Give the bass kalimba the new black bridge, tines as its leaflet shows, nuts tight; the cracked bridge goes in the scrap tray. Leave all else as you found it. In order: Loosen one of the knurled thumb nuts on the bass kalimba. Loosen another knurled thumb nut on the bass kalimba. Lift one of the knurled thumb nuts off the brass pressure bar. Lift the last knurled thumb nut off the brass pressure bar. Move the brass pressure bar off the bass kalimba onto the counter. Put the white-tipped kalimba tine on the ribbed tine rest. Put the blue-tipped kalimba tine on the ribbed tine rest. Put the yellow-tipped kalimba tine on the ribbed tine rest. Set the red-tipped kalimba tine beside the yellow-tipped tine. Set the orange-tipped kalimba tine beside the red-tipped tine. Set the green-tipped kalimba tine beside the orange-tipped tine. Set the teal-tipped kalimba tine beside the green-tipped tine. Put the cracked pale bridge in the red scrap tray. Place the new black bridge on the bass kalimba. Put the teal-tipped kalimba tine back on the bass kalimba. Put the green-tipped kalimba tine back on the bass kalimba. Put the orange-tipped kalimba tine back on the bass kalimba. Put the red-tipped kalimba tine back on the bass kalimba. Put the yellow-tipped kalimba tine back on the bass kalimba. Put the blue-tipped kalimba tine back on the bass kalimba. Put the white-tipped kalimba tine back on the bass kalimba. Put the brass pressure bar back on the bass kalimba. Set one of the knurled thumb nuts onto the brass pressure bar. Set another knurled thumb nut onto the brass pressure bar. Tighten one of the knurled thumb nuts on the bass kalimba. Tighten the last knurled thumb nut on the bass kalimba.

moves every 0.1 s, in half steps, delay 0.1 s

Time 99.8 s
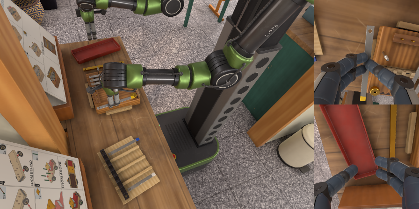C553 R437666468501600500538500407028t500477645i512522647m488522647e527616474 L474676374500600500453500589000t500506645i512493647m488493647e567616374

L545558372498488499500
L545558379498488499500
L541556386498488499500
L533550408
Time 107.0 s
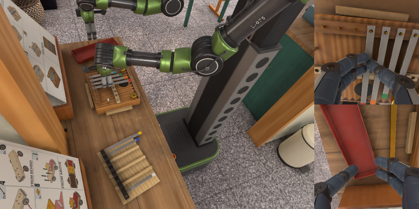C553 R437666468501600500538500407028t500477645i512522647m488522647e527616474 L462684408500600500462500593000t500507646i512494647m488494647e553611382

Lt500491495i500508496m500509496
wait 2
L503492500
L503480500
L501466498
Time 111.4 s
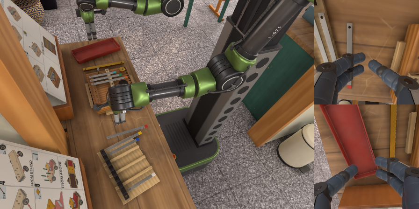C553 R437666468501600500538500407028t500477645i512522647m488522647e527616473 L479684366500600499462501593005t500512645i512490646m488489647e569617371

L459442609
L455462616
L453480622
L453498624
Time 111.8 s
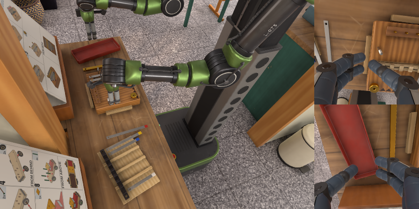C553 R437666468500600500538500407028t500477645i512522647m488522647e527616473 L473674382500600499462501593005t500512645i512490646m488489647e565616375

L453508624
L458512614
L464512600
L472510579
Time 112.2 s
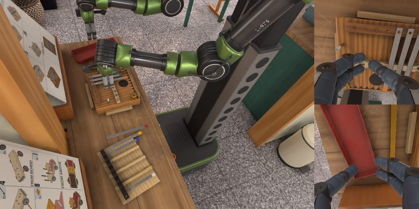C553 R437666468501600500538500407028t500477645i512522647m488522647e527616473 L464675404501600499462501593005t500512645i512490646m488489647e556612381

L480506557
L489504534
L497500515
hold
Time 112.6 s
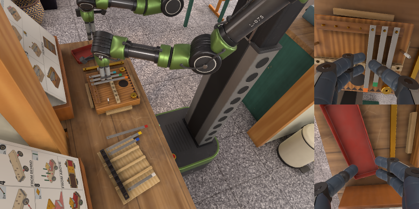C553 R437666468501600500538500407028t500477645i512522647m488522647e527616474 L460676413500600499462501593005t500512645i512490646m488489647e552610384

hold
hold
L501510498
L501522498
L501532498
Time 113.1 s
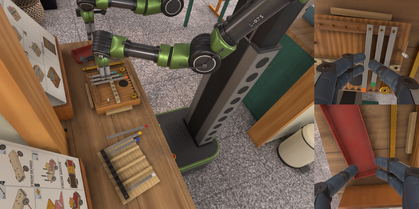C553 R437666468501600500538500407028t500477645i512522647m488522647e527616474 L460677413500600500462500593005t500512645i512490646m488489647e552610384

L501534498502500501500
L503532500
L503526500
L503518500
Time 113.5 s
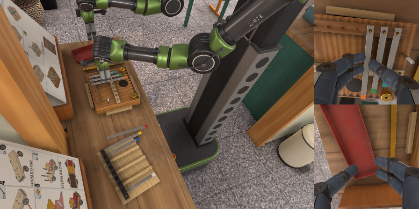C553 R437666468501600500538500407028t500477645i512522647m488522647e527616474 L460682413500600500462500593005t500512645i512490646m488489647e551610384

L503508500500500500500
hold
L503500500t500497500i500503500m500504500
Lt500496500i500504500m500505500
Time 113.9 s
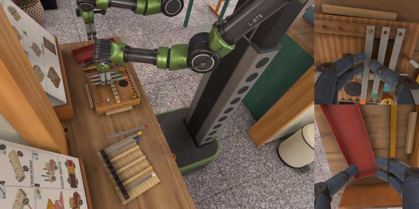C553 R437666468500600500538500407028t500477645i512522647m488522647e527616474 L460684413500600500462500593005t500512645i512490646m488489647e550609384

Li500504500m500505500
Lt500496500i500504500m500502500
Lt500498499i500502499m500503499
Lt500495497i500504498m500506497
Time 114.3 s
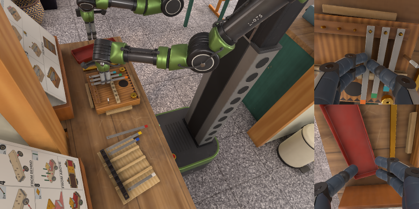C553 R437666468501600500538500407028t500477645i512522647m488522647e527616474 L460684413500600500462500593000t500508645i512493646m488493647e550609384

Lt500491496i500507497m500509496
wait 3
L503490500
L503480500
L502464497
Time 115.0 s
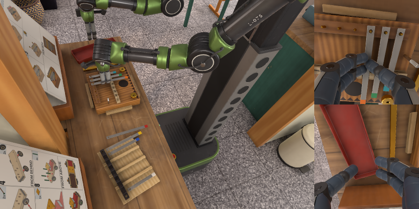C553 R437666468501600500538500407028t500477645i512522647m488522647e527616474 L460684413500600500462500593000t500507645i512494646m488494646e550609384

L506456492
L512456474
L521462451
L534470421
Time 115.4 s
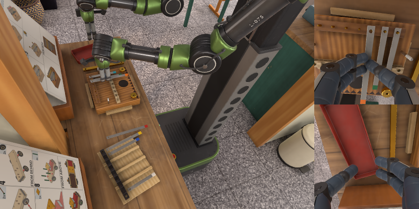C553 R437666468501600500538500407028t500477645i512522647m488522647e527616474 L461677410500600500462500593000t500507645i512494646m488494646e553611383

L544474396
L553480378
L556486370
L556500370
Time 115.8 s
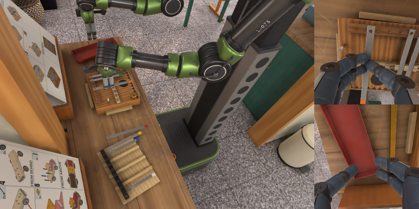C553 R437666468501600500538500407028t500477645i512522647m488522647e527616474 L467674396500600501462499593000t500507645i512494646m488494646e560614379

L553516378
L550544385
L545568392
L543582398
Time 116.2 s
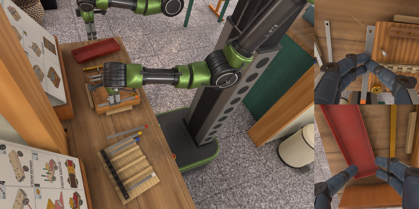C553 R437666468500600500538500407028t500477645i512522647m488522647e527616474 L475677376500600501462499593000t500507645i512494646m488494646e567616374

L539582407
L533574425
L526564445
L517554467
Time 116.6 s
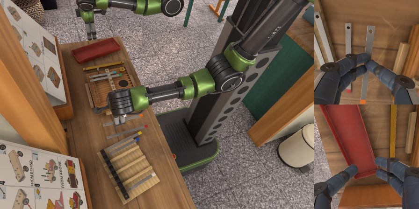C553 R437666468500600500538500407028t500477645i512522647m488522647e527616474 L481690362500600501462499593000t500507645i512494646m488494646e569616370

L510544483
L505530494
hold
hold
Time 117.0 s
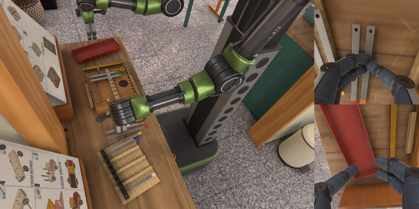C553 R437666468500600500538500407028t500477645i512522647m488522647e527616474 L482697359500600500462500593000t500507645i512494646m488494646e567616369

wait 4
L502498501
hold
L500498503
hold
L502498501
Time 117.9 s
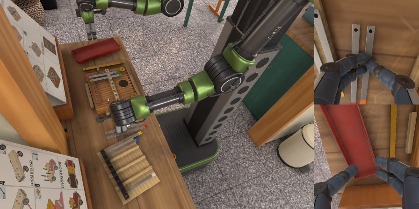C553 R437666468501600500538500407028t500477645i512522647m488522647e527616474 L482698359500600500462500593000t500507645i512494646m488494646e567616369

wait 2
Lt500492496i500506497m500507497
Lt500497498i500502499m500502499
Lt500503500i500497500m500497500
Lt500505500i500496500m500495500
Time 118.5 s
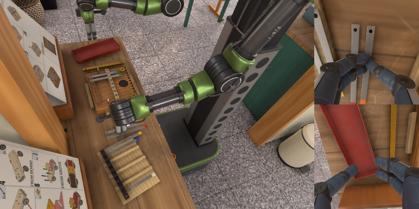C553 R437666468500600500538500407028t500477645i512522647m488522647e527616474 L482698359500600500462500593000t500507645i512494646m488494646e567616369

Lt500505501i500495500
Li500497501
L502490501
L502476501
